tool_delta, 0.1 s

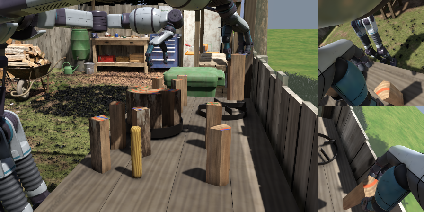R 297 137 1286, 1 100 -1, 83 -1 56, 49, tips 22 23 153, 31 91 154, 6 92 154. L -10 226 1788, 1 100 0, 77 0 63, 91, tips 22 -2 153, 30 -113 154, 6 -114 154. Base. Camera 1344, 0 26 97, 100 1 0

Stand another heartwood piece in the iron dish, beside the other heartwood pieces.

R526488477500501466485t502535491i499476494m500487496 L501499501500500500501t500500500m500500500
